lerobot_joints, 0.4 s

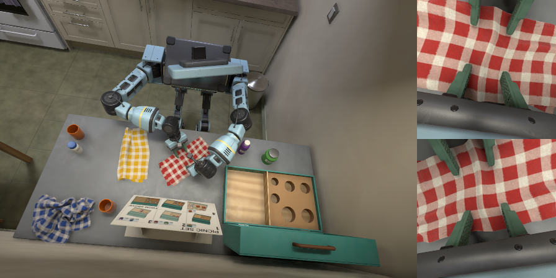R joints 132 31 -93 112 -106 66 43, 549 -32 17, 36 33 -87, 67 -74 0, 49. L joints 141 5 -122 48 -30 85 -106, 611 34 17, -36 -33 -87, -68 74 0, 49. Torso joints 228. Base. Camera 973 3 1111, -44 10 -90, -6 99 13
{"right_j1.pos": 132.1, "right_j2.pos": 31.0, "right_j3.pos": -92.8, "right_j4.pos": 111.7, "right_j5.pos": -105.8, "right_j6.pos": 65.9, "right_j7.pos": 42.9, "right_grip.pos": 45, "left_j1.pos": 141.1, "left_j2.pos": 5.3, "left_j3.pos": -121.6, "left_j4.pos": 47.8, "left_j5.pos": -30.5, "left_j6.pos": 85.2, "left_j7.pos": -106.3, "left_grip.pos": 45, "t1.pos": 228.1, "forward.pos": 0.0, "left.pos": 0.0, "turn_left.pos": 0.0}

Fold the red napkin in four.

{"right_j1.pos": 131.9, "right_j2.pos": 30.9, "right_j3.pos": -92.9, "right_j4.pos": 111.4, "right_j5.pos": -105.8, "right_j6.pos": 65.8, "right_j7.pos": 42.7, "right_grip.pos": 45, "left_j1.pos": 140.8, "left_j2.pos": 5.2, "left_j3.pos": -121.7, "left_j4.pos": 47.7, "left_j5.pos": -30.6, "left_j6.pos": 84.9, "left_j7.pos": -106.4, "left_grip.pos": 45, "t1.pos": 227.9, "forward.pos": 0.0, "left.pos": -0.2, "turn_left.pos": 0.0}
